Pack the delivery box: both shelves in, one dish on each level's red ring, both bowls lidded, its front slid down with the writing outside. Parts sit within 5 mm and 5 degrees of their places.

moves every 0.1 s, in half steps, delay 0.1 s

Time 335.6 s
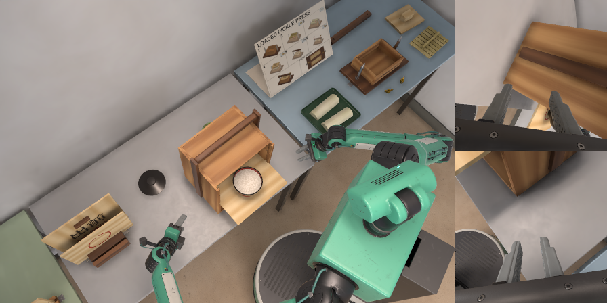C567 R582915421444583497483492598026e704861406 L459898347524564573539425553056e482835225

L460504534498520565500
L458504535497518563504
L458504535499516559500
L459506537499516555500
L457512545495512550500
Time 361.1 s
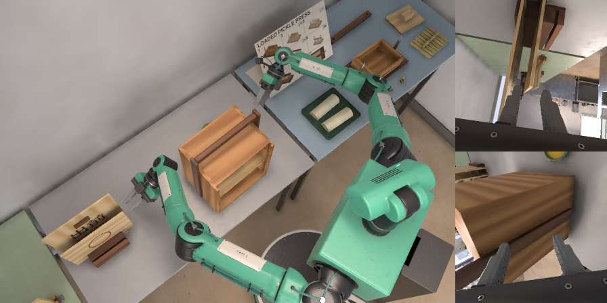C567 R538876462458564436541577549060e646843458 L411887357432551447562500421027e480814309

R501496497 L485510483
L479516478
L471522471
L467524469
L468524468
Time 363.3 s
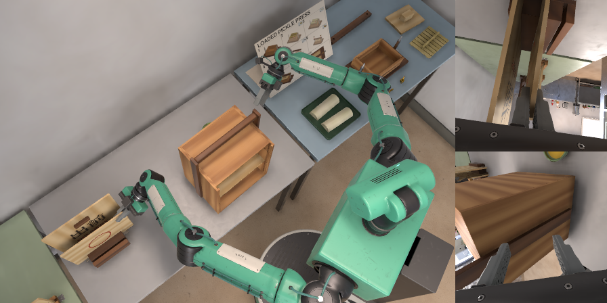C567 R538876462458564436541577549060e646843458 L398896346433552447562500421006e480821307

hold
L503496498
hold
L502494496
L502488496
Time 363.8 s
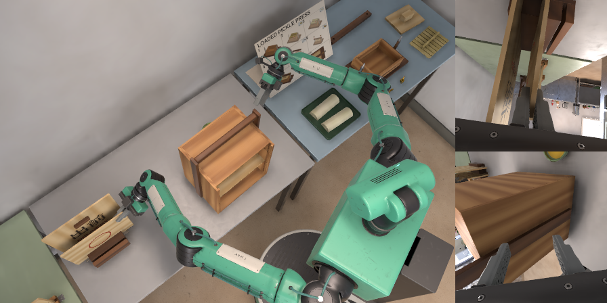C567 R538876462458564436541577549060e646843458 L398896346433552447562500421006e480821306

L501478494
L502462496
L504446495
L506430494500498500500
L509424492501496497500
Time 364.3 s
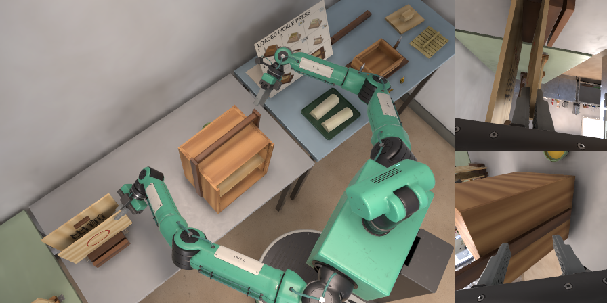C567 R538876462458564436541577549060e647843458 L399884346433553447562500422006e476813302

L520426487502494492500
L536436482508490486500
L552450473511484477500
L564460467514480470500
L572468460515480467500
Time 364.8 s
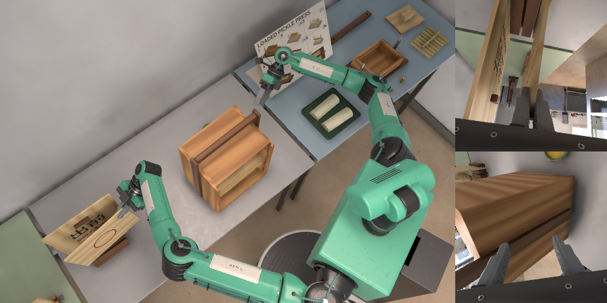C567 R538876462458564436541577549060e647843458 L411870341452569446571494430006e471800291

L574474457516478465500
L574478452517476463500
L571482452517476463500
L572486449516476462500
L574490448518476461500
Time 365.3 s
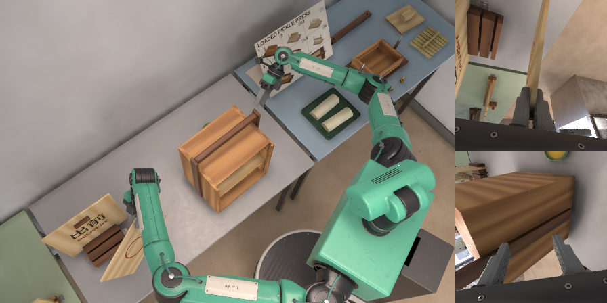C567 R538876462458564436541577549060e646843458 L428866331486586451579480442006e468796272

L573496446519476462500
L570502450520476464500
L570514457521474466500
L568524465526474465500
L565538472530472465500
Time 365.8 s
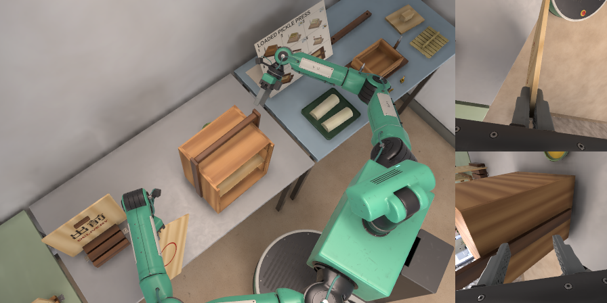C567 R538876462458564436541577549060e646843458 L446868320524593471582465454006e468802250

L564546477533470466500
L566554481534468467500
L568558481536468466500
L571564482536468466500e531548425
L576570482537466465500e537548423
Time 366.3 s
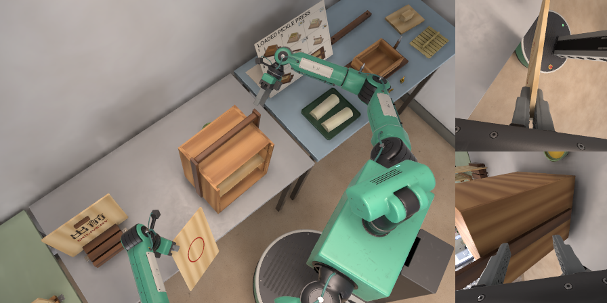C567 R538876462458564436541577549060e646843458 L463882315553584511581454464006e475814228

L581574483537466465500e542550427
L587578484537466465500e545554435
L593584487537468465500e545554444
L594580492536468466500
L595570498530468465500
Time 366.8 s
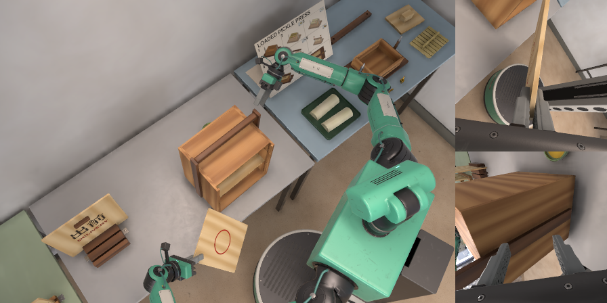C567 R538876462458564436541577549060e646843458 L485902312565555553575442469006e487826211

L596556504523468465500
L592526512515470463500
L589496516507472458500
L584468521501472455500
L583450524496472451500
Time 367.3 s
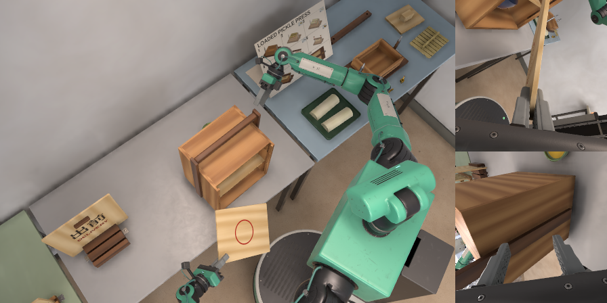C567 R538876462458564436541577549060e646843458 L511905317559524577555418483006e496835203

L581440525495472449500
L584436526495472449500
L585434528495474449500e519504481
L585432528496476451500e519508486
L574438529495478458500
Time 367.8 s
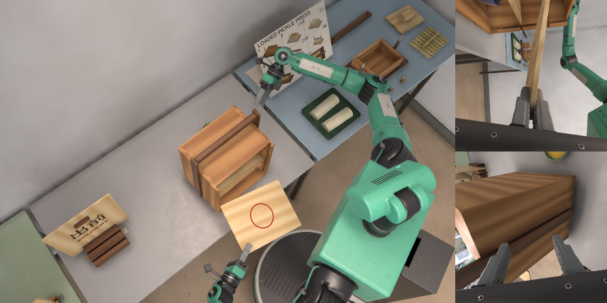C567 R538876462458564436541577549060e646843458 L530890324545507589521402497006e502836197

L558448530497482464500
L533460531499488475500
L511474529499492484500
L494486525
L488492522
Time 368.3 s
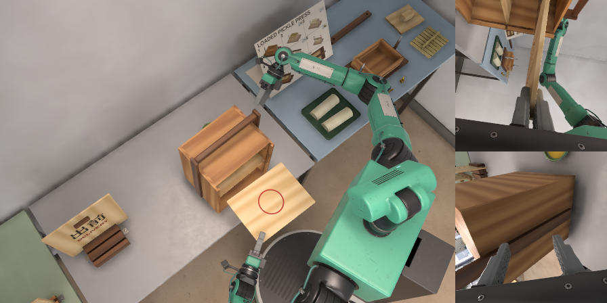C567 R538876462458564436541577549060e646843458 L537881333536501593501400501006e505841198

L488496515504500500500
L493498507
L497500502
hold
hold
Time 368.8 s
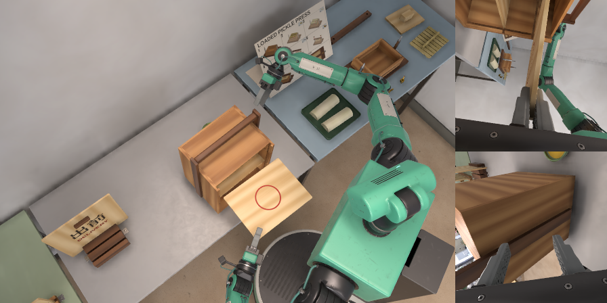C567 R538876462458564436541577549060e646843458 L535882334536500593500400500006e504842200

L502498499502500499500
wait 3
L502498499
hold
hold
L502498499
hold
L500500500
L497500502
L495500503
L493502504502498499500
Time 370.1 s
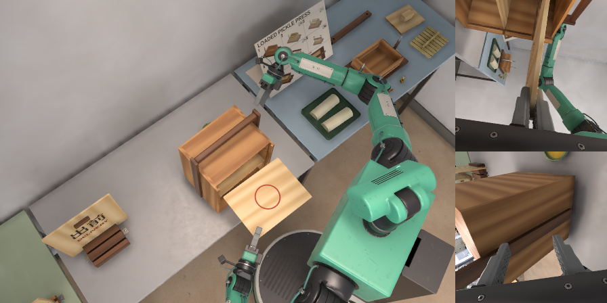C567 R538876462458564436541577549060e646843458 L534882336536500593500400500006e503843200

L491502505
L491500505
L493498507
L495500508
L494498506
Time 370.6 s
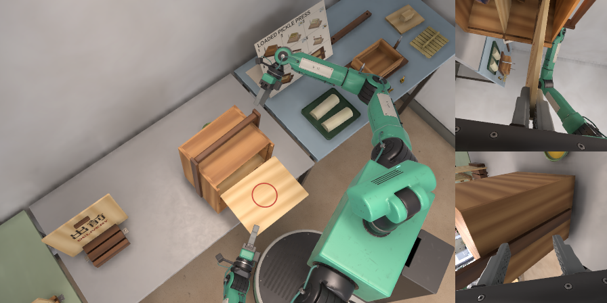C567 R538876462458564436541577549060e646843458 L532883337535500594500400500006e503844202

L493498504
L493498504
L492498502
L491498501
L492498502
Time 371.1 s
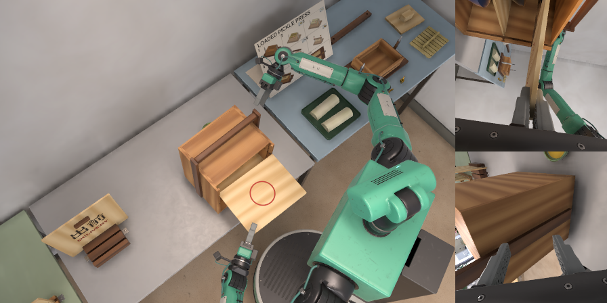C567 R538876462458564436541577549060e646843458 L530883339535500594500400500006e502844203

L494498506
L494498509500498500500
L493498507
L493498507
L494498506
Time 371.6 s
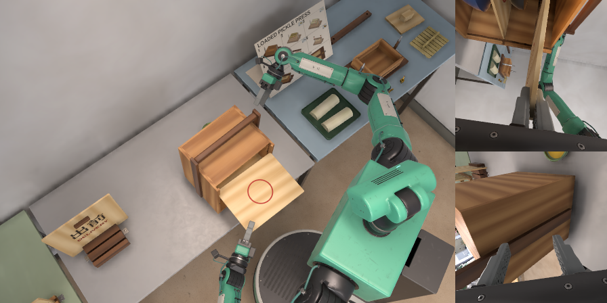C567 R538876462458564436541577549060e646843458 L528883341535500594500400500006e500845205

hold
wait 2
L500498500
L499498503502498499500
L498498508502496499500
L497498514502494499500
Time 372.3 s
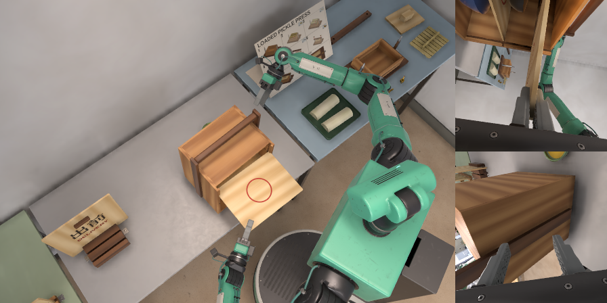C567 R538876462458564436541577549060e646843458 L527883343533500594500400500006e501846206

L494496520502494499500
L490496525502494499500
L486496530
L479496531
L477496531
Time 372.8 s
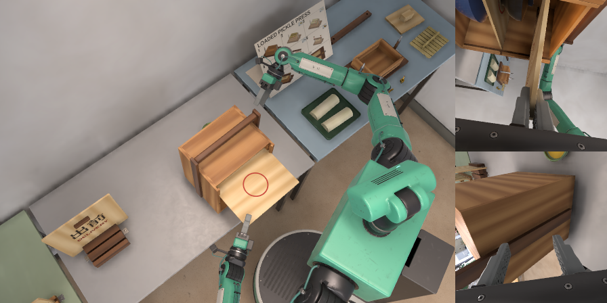C567 R538876462458564436541577549060e646843458 L524883349530500596500400500006e500850210

L480496529
L485498521
L491498512500500500520e485498518
hold
L500498500
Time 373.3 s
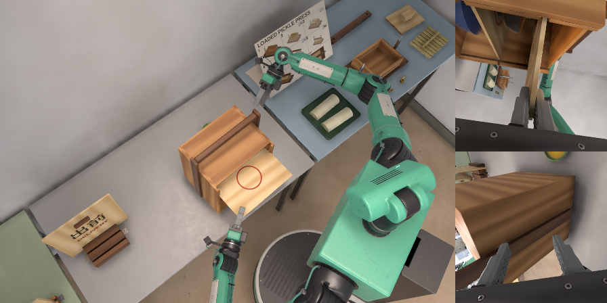C567 R538876462458564436541577549060e646843458 L519882355529501596500400501026e497851215

hold
hold
hold
R493504500504496502500 L499498491
R485514502508490505500 L496498482
R468528505515482509500 L490500464
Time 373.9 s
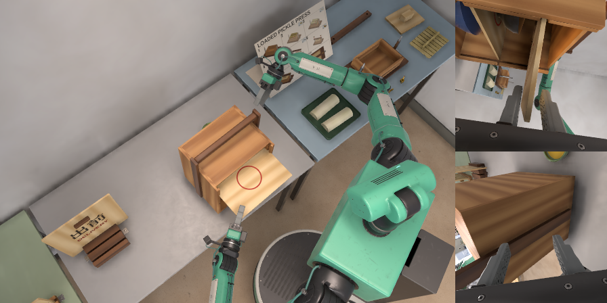C567 R537877462458565436540576551060e644844458 L519882354529500596500400500026e497850214

R453542512523476514508 L484500451
R440552521530470519500 L482498443
R433556532534464521519 L483498445
R436552544536460525500 L488500458
R440548551536460527518 L493500474
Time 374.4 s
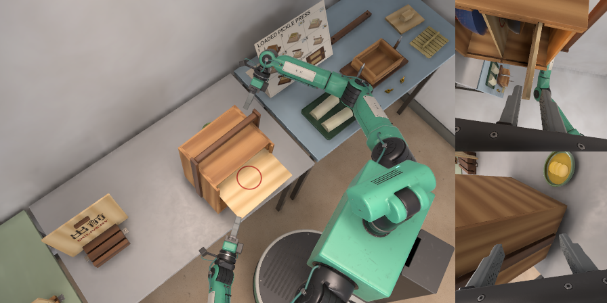C567 R522890469464573442512565575087e622847456 L515882342529501596500400501026e499842204

R447548547534460528500 L499498487
R447550532536458527505
R446556507536460527500
R444562485537460526500
R442568467537462526500
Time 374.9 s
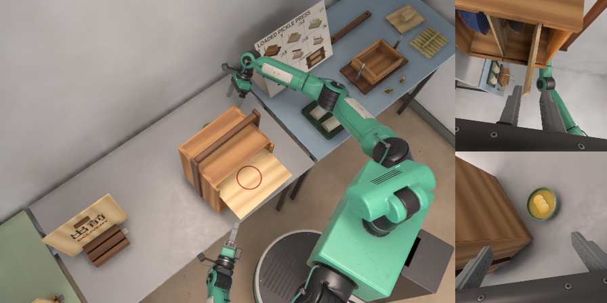C567 R507904476465580452467538587110e603847451 L514882339529500596500400500026e499841203

R443568457536462525500
R449562456532468522500
R458550462528474518500
R473536475519482512500
R485520483511488507500
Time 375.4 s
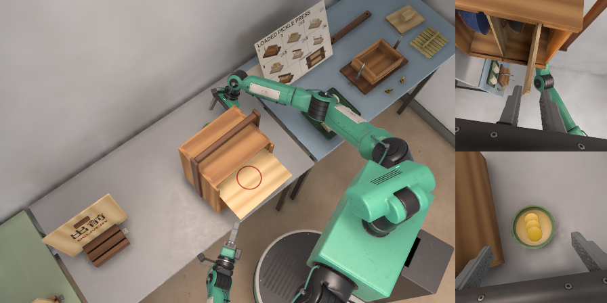C567 R493921466461585465437503578110e596853444 L514882339529500596500400500026e499841203

R494508494
hold
R502496499501500502500
hold
hold
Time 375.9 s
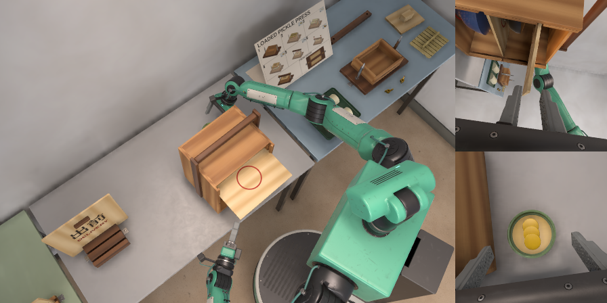C567 R492922465460585466435500576110e596854444 L514882339529500596500400500026e499841203

hold
hold
R503498501
R504498502
hold
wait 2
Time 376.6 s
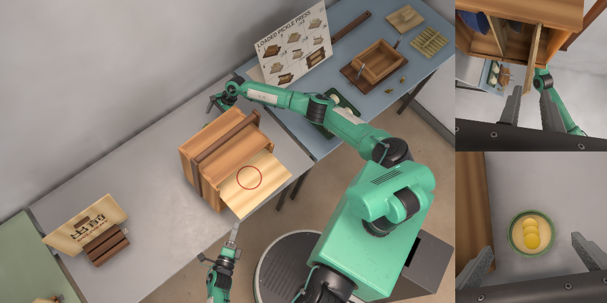C567 R492922466460585466435500576110e596853444 L514882339529500596500400500026e499841203

R501502497
R500508496
R494520490
R492530486
R487538482
R484544482
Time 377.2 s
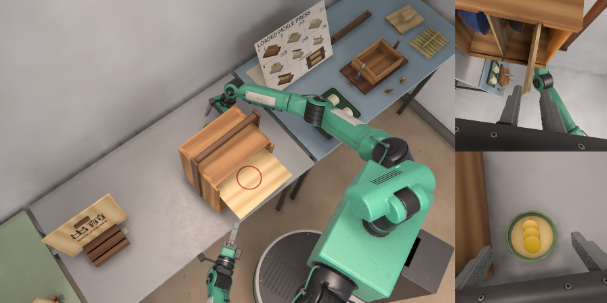C567 R490927464460585466435500576110e592855440 L514882339529500596500400500026e499841203

R484544482
R486540485
R490530487
R493522488501500497500
R498512492 L503498501
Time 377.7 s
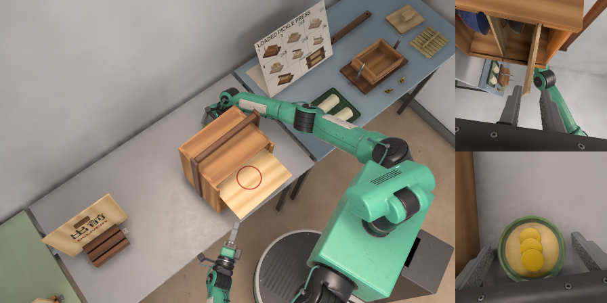C567 R486938460460585466435500576110e580855433 L514882339529500596500400500026e499841203

R500504496500500500500
hold
hold
hold
R505498497500500500460
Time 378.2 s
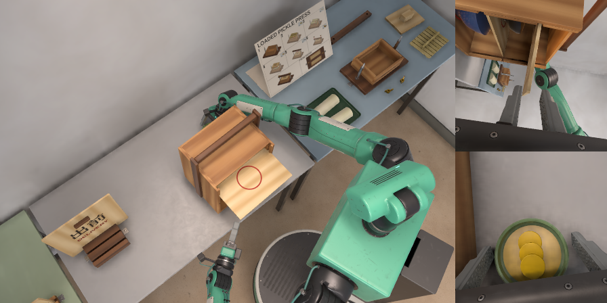C567 R485939460461585466435500576110e578854431 L514882339529500596500400500026e499841203

R505498497500500500460
R505496497500500500460
R504496500500500500460
R504496500500500500490
R503496498501500502490
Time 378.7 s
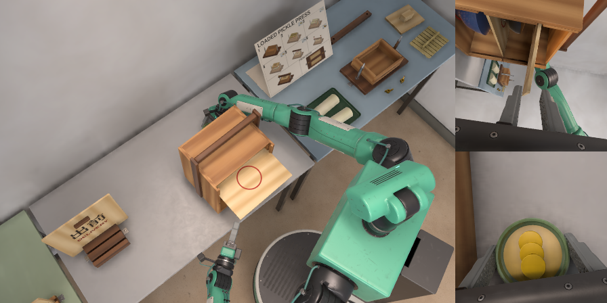C567 R485939460461586466435501576091e578854431 L514882339529500596500400500026e499841203

R504496495501500502490
R505496497500500500500
hold
hold
hold
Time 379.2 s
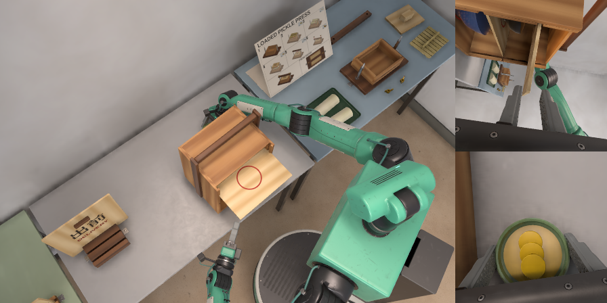C567 R485939459461586466435500576091e579854431 L514882339529500596500400500026e499841203

hold
hold
hold
R506494499
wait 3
R503490498
